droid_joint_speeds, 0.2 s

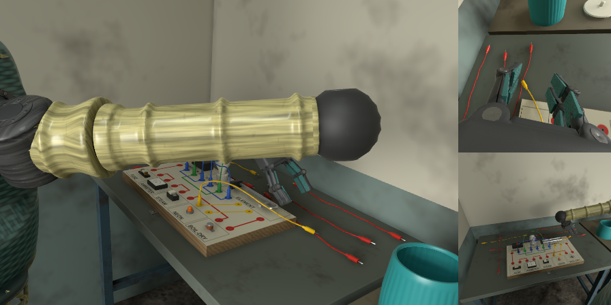R joints 117 71 54 119 -112 -111 -7, 584 -548 131, -12 -66 -74, -79 51 -33, 58. Torso joints 574. Base. Camera -364 -817 566, 85 42 -33, 46 -89 5

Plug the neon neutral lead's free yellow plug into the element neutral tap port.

[0.20, 0.24, -0.62, 0.24, -1.27, 0.55, -0.97, 0.48, 0.008, 0.000, 0.000, 0.00]
